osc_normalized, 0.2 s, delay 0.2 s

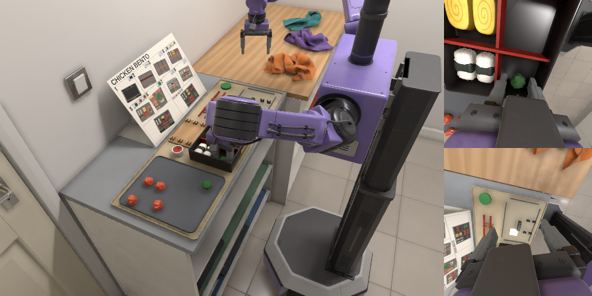R 464 -260 217, 0 0 -100, -93 -37 0, 94. L 402 211 37, 0 1 -100, -100 1 0, 46. Base. Camera 34 916 850, 34 -64 -69, -90 -43 -4

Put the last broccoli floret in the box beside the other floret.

[0.000, 0.000, 0.000, 0.000, 0.000, 0.000, -1.00, -0.001, 0.097, 0.218, 0.000, 0.000, 0.000, 0.03, 0.000, 0.000, 0.000]
